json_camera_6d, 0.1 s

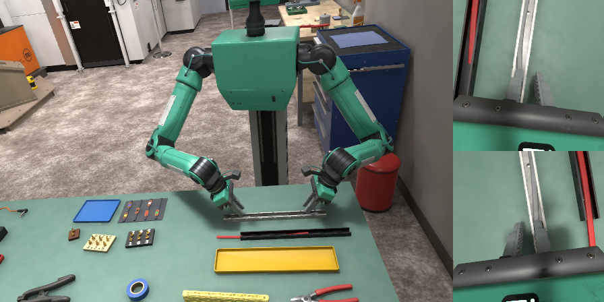R 48 206 1160, 60 68 41, -6 56 -83, 20. L 277 192 1134, -38 76 53, 6 -56 83, 20. Camera 833, -12 -83 -54
{"right": {"position": [0.048, 0.206, 1.160], "rotation": [0.796, -0.475, -0.375, -0.059, 0.555, -0.829], "gripper": 0.020}, "left": {"position": [0.277, 0.192, 1.134], "rotation": [-0.924, -0.346, -0.164, 0.060, -0.555, 0.829], "gripper": 0.020}}

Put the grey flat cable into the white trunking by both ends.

{"right": {"position": [0.038, 0.179, 1.142], "rotation": [0.780, -0.495, -0.383, -0.060, 0.550, -0.833], "gripper": 0.050}, "left": {"position": [0.280, 0.164, 1.114], "rotation": [-0.913, -0.366, -0.179, 0.061, -0.555, 0.829], "gripper": 0.050}}
